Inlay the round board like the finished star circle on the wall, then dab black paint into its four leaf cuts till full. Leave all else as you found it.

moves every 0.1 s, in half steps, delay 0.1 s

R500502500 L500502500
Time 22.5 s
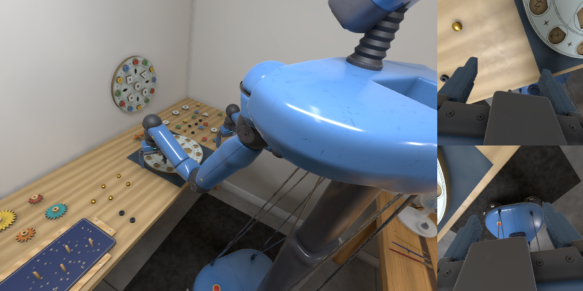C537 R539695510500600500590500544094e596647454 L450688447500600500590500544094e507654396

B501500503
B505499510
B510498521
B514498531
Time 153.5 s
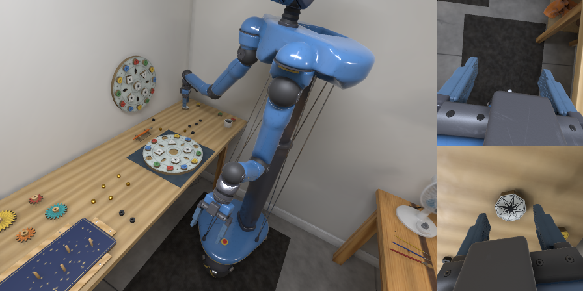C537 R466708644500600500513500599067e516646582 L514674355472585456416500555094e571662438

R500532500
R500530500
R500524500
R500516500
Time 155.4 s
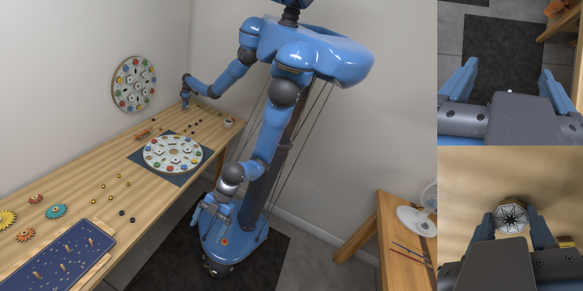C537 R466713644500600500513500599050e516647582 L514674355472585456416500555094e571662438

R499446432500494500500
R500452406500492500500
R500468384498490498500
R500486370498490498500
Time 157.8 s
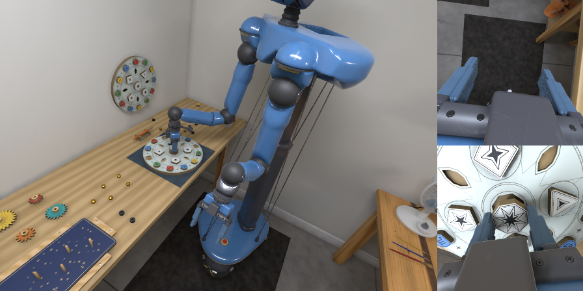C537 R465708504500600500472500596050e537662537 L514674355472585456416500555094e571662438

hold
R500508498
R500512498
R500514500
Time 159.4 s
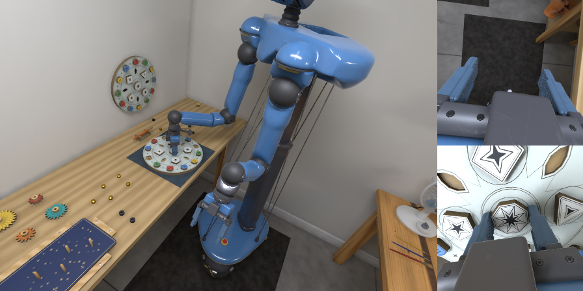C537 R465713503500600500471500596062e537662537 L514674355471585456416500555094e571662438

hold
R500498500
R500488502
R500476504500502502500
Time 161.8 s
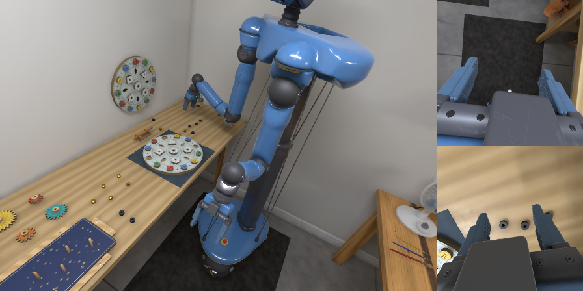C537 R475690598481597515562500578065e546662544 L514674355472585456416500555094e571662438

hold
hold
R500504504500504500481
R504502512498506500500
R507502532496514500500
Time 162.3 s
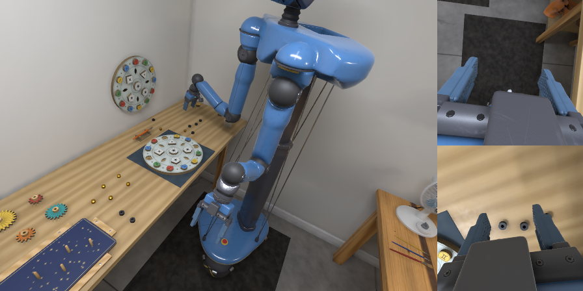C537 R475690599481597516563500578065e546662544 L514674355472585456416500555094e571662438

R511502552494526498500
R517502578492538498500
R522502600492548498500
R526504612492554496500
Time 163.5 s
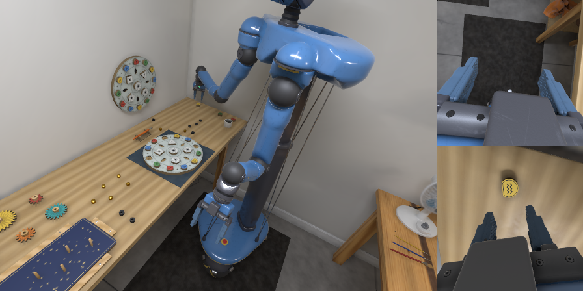C537 R489700658501599510599501487046e527650582 L514674355471585456416500555094e571662438

R502524516502508500500
R500514504
R500506500
hold
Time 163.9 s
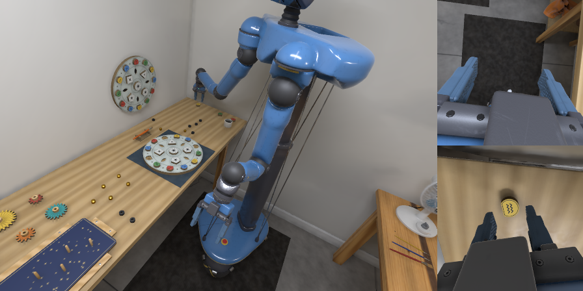C537 R491705664502599510597500478046e526648586 L514674355471585456416500555094e571662438

hold
R498510500
R498520498500498500500
R500526498
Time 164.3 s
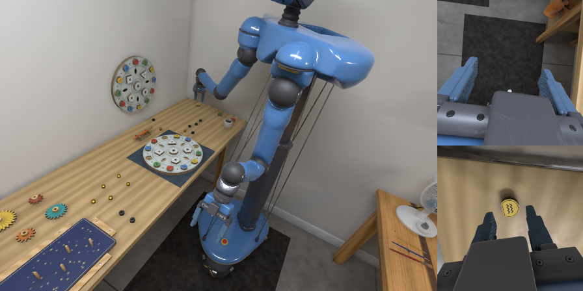C537 R491706663502599511598500478046e526648586 L514674355471585456416500555094e571662438

R500532500
R500534500
R500530500
R500522500
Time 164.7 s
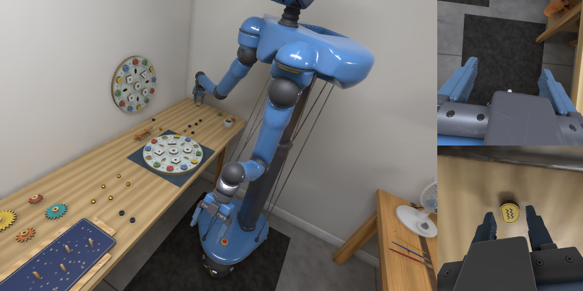C537 R490712663502599511598500479046e526648586 L514674355472585456416500555094e571662438

R500516500
hold
hold
R500502500500500500470
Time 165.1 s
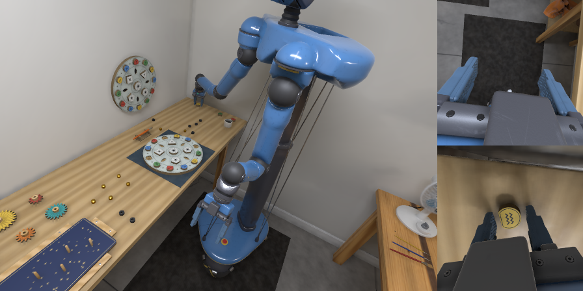C537 R490716663502599511598500479046e526647586 L514674355472585456416500555094e571662438

hold
hold
hold
hold
hold
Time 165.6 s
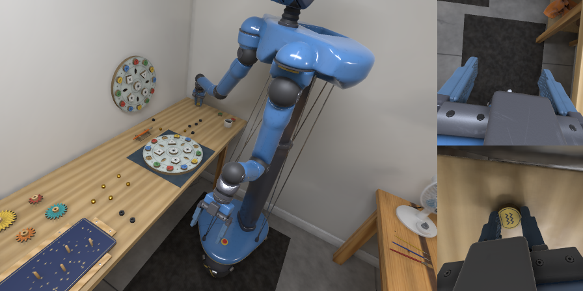C537 R490716663502599511598500479032e526647586 L514674355472585456416500555094e571662438

hold
hold
R500490500
R500476496500498500500
R496462484500490498500
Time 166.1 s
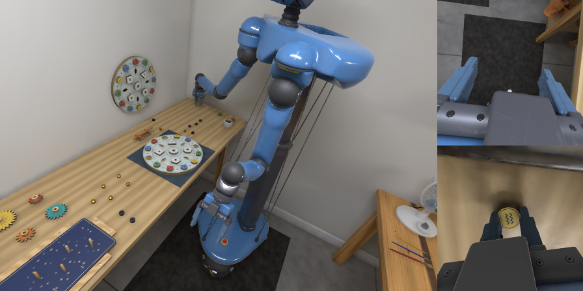C537 R490715663502599511598500479029e526648586 L514674355472585456416500555094e571662438

R491452468498480498500
R483448446496466496500
R475452422496452494500
R468466399496438494500
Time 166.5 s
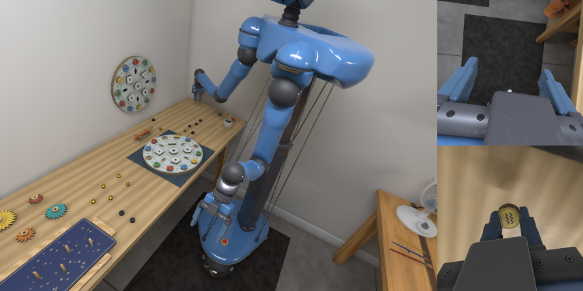C537 R488705656502599510600498494029e527651581 L514674355472585456416500555094e571662438

R464482385494428492500
R462496379492424492500
R462502377492424494500
R462504377492424494500
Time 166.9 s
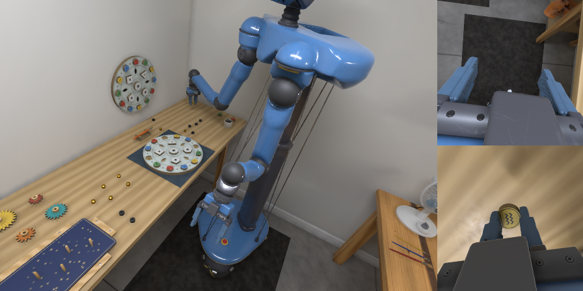C537 R479699629503600508586494551029e528657567 L514674355472585456416500555094e571662438

R462504377492422494500
R462504377492422494500
R460504377492424496500
R460504377492424498500
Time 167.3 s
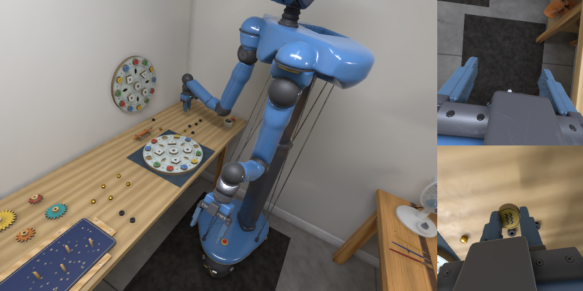C537 R471699602504600505544494590029e532660555 L514674355472585456416500555094e571662438

R462506377492422498500
R462504377492422498500
R460504377490424498500
R460504377490424498500
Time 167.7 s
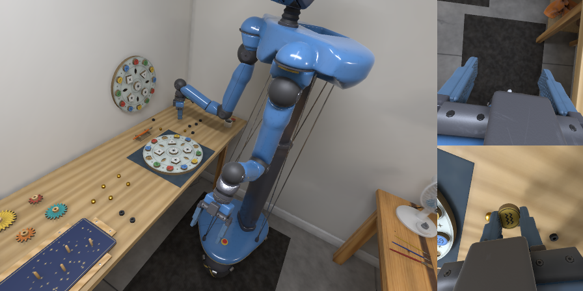C537 R463699576504600502487499599029e533661548 L514674355472585456416500555094e571662438

R460504377492422500500
R460504377492422500500
R460504377490424500500
R460502377490424502500
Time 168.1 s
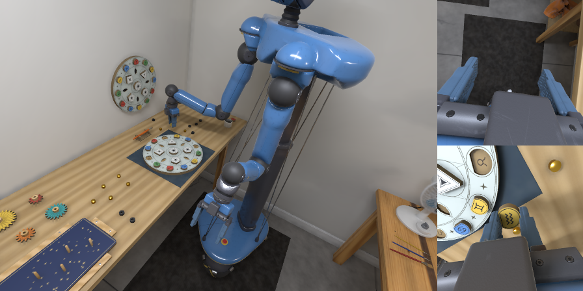C537 R454699549505600499434504575029e530660544 L514674355472585456416500555094e571662438

R460502377492422502500
R460504375492422502500
R460506375490424504500
R460508377490424504500
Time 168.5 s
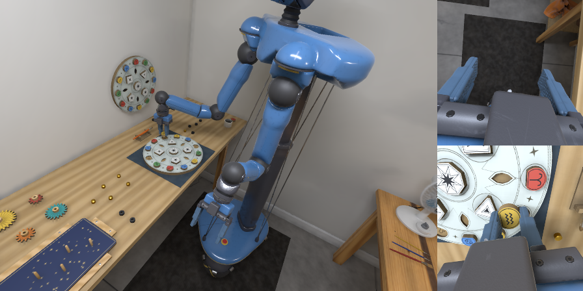C537 R446699522505600496404506526029e521658538 L514674355472585456416500555094e571662438

R462514377490424504500
R464520381490428504500
R466526393492434506500
R471528414494446506500
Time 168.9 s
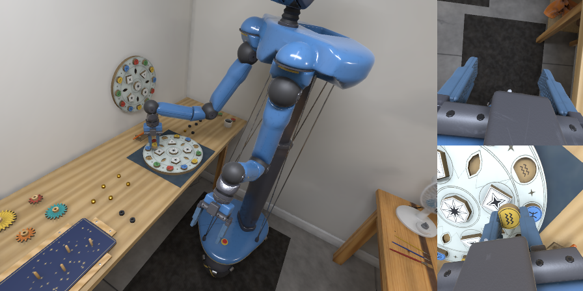C537 R438703497506600493404504471029e510653529 L514674355472585456416500555094e571662438

R479526438494462504500
R489520462496478502500
R494514484498488502500
R498508494
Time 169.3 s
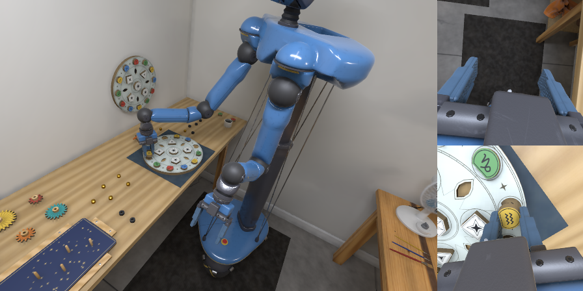C537 R434707485506599491415501448029e504648522 L514674355472585456416500555094e571662438

hold
hold
hold
R500508500500502500500
R500512500
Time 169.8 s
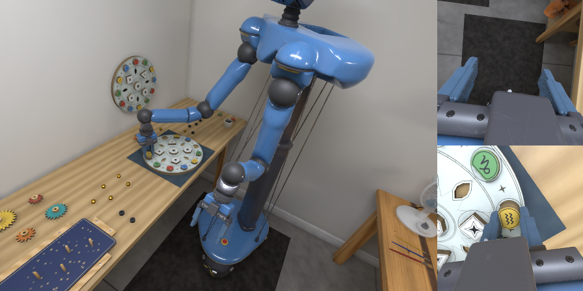C537 R434708484506599491415500447029e503648522 L514674355472585456416500555094e571662438

R500514500
R500516500
R500516500
R500514500
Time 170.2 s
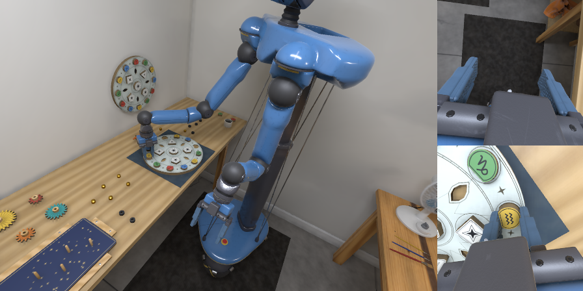C537 R434711484506599491415500448029e503648522 L514674355472585456416500555094e571662438

R500510500
R500508500
hold
hold
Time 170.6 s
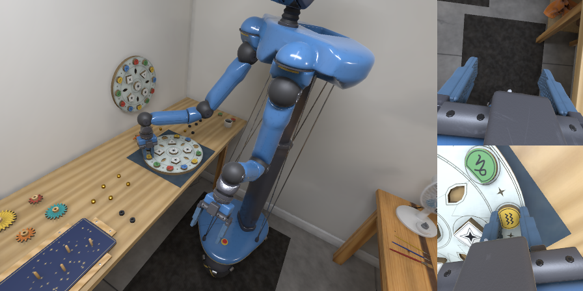C537 R434712484506599491415500448029e503648522 L514674355471585456416500555094e571662438

R500504500500502500516
hold
hold
hold
hold
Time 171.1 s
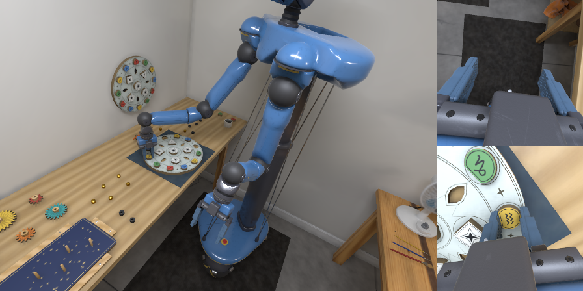C537 R434712484506599491414500448037e503648522 L514674355471585456416500555094e571662438

hold
R500498502
R500488502
R502474504500502500500
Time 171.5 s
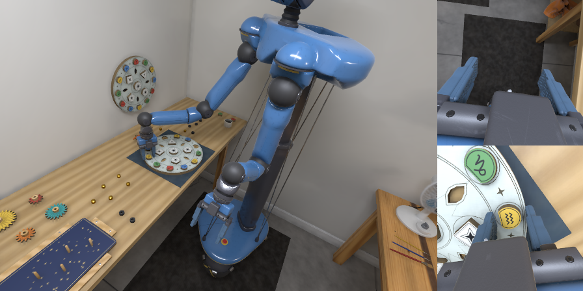C537 R434712485506599491414500448045e503648522 L514674355472585456416500555094e571662438

R506452512502510498500
R512432526504522496500
R521416548508542496500
R529412567510558498500
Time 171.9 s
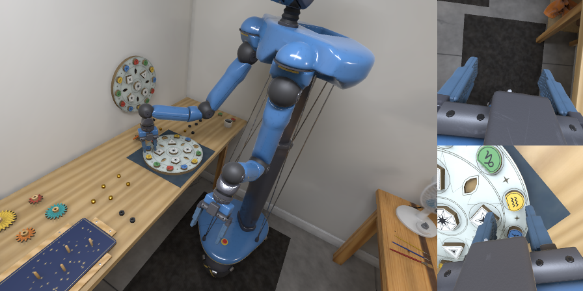C537 R435702488506600492410502456045e505649524 L514674355472585456416500555094e571662438

R529420574504566512500
R525428576498568528500
R527436580495572534500
R532442591495578532500
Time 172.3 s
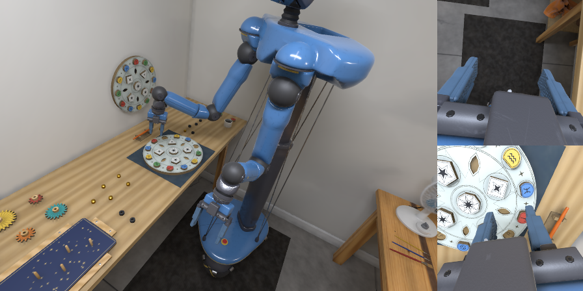C537 R441681505489599494401489508045e515655531 L514674355472585456416500555094e571662438

R536454599496582528500
R538474603496584520500
R540492607498586512500
R540500607500586510500
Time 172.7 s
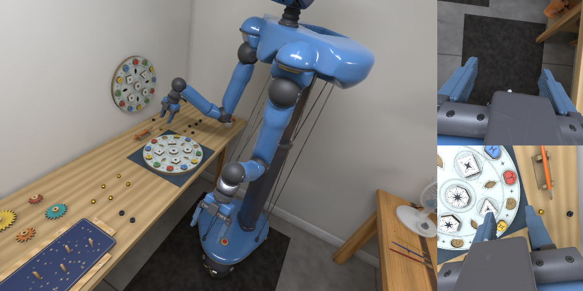C537 R450673526470595504428474564045e531661538 L514674355471585456416500555094e571662438

R542502607500584510500
R544502605500584510500
R546502605502586512500
R546502607502586512500
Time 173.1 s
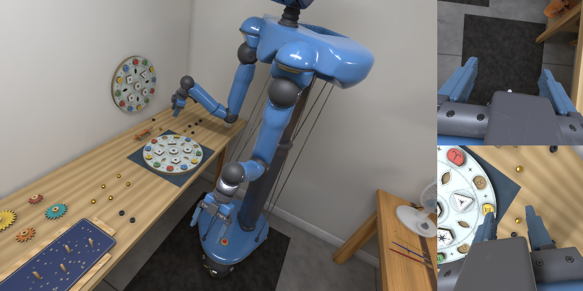C537 R459672549471593523482472594045e542662541 L514674355471585456416500555094e571662438

R548504607502586514500
R548504605502586516500
R548502603502586516500
R548502603502586518500
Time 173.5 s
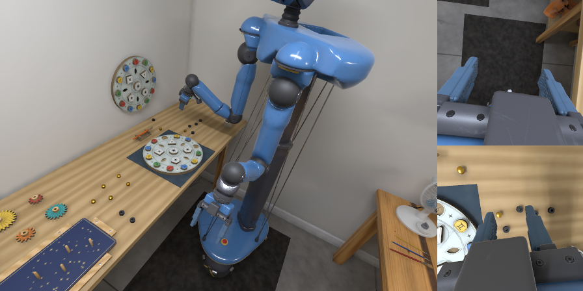C537 R470672572481590539546473585045e548662542 L514674355471585456416500555094e571662438

R548502603502586520500
R548502603502586520500
R548502599502584520500
R546504595502582520500
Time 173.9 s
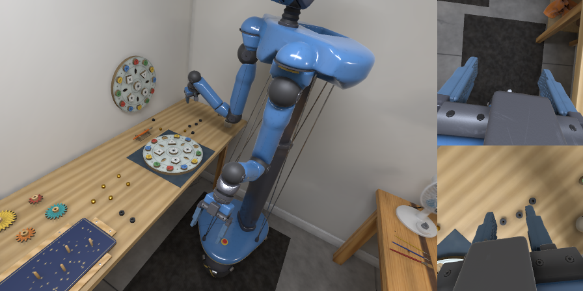C537 R481672594496588547591484539045e547662542 L514674355471585456416500555094e571662438

R541504585502572520500
R533502567504558518500
R521502546504540512500
R512502526502520508500
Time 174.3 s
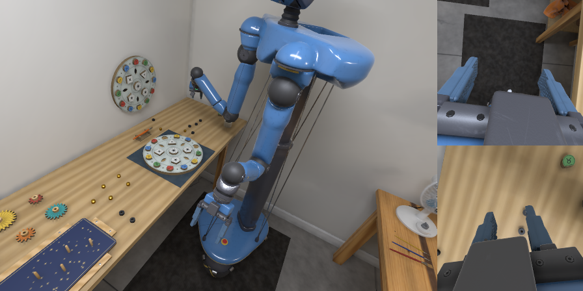C537 R488672609506588547600496495045e543662545 L514674355471585456416500555094e571662438

R506502512502508504500
hold
R500502500
hold
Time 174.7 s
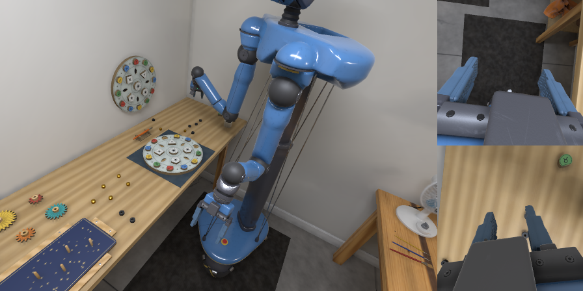C537 R490672613507588547599500485045e542662546 L514674355471585456416500555094e571662438

hold
B501501498
B504506490
B508514477
B513522464
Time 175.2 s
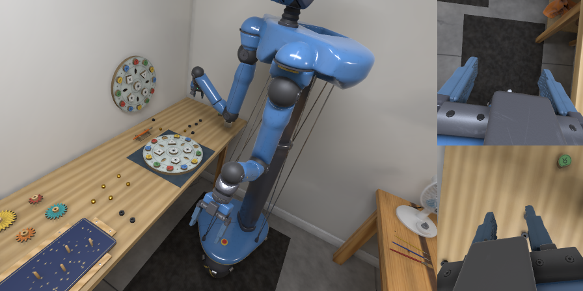C537 R490672613507588547599500485045e543662546 L513674355471585456417500555094e570662437

B518529454
B522534445
B524538437
B527541431
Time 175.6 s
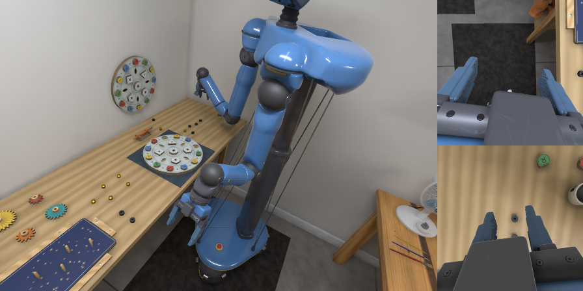C537 R501672611513588546596500473045e545662537 L493673353466585460424500565094e557662426

B529544427
B530545424
B529544425
B528542428
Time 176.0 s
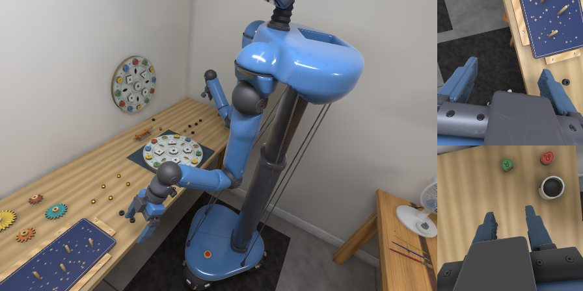C537 R521672604524588541587500450045e546662523 L450673355458585470442500581094e533662412

B526540433
B524536439
B520531447
B516525457
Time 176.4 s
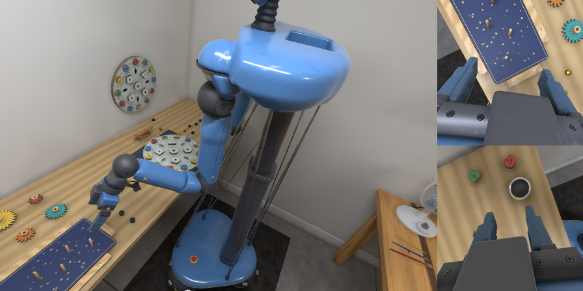C537 R536672593532588536575500433045e544662509 L415674365452585479460500592094e508662404

B511518469
B506511481
hold
hold
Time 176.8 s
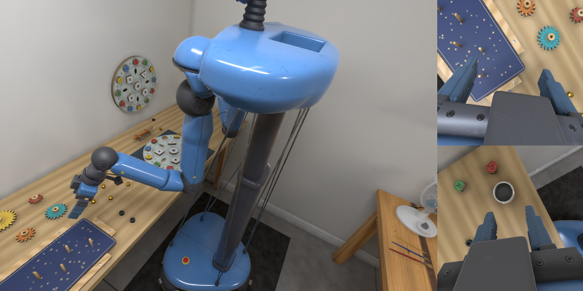C537 R542672588536588532567500426045e542662503 L399674373451585484470500595094e496662402

hold
hold
hold
hold
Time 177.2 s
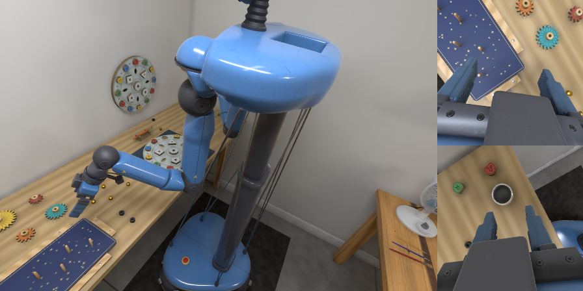C537 R544672588535588532567500426045e542662503 L400673373450585484470500595094e496662402

hold
hold
hold
hold
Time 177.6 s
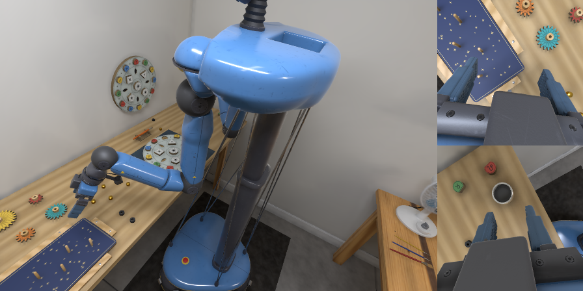C537 R543672588536588532567500426045e542662503 L399674373450585484470500595094e496662402

R502502504500502502500
R504502508500506506500
R512504522500516512500
R519508536502528520500
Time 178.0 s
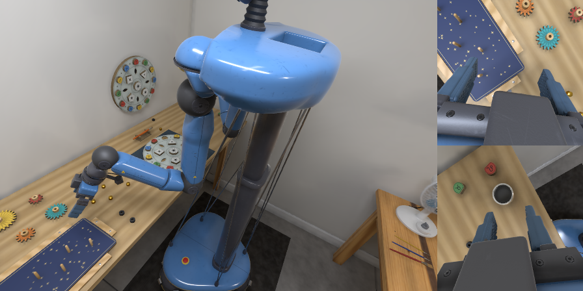C537 R544672589534589531566501425045e542662504 L399674373450585484470500595094e496662402

R529520553500542528500
R537536567495554536500
R541552577491562538500
R541566577489564536500
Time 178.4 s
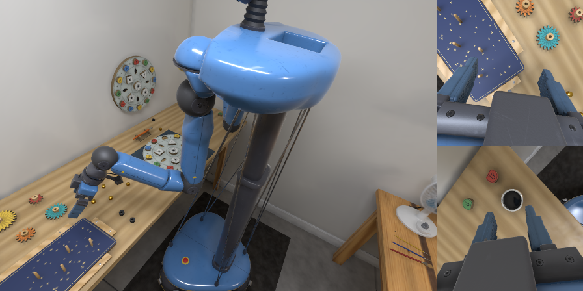C537 R550676600524595521539511408045e542660518 L399674373450585484470500595094e496662402

R539576573487562532500
R535580565488556526500
R527582550490544520500
R517582536492532514500
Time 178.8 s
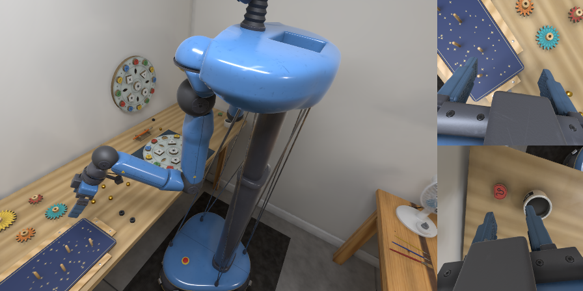C537 R558690614508599506496507400045e548653536 L399674373450585484470500595094e496662402

R510574518496518506500
R504564506500506502500
R500548502
R498530500
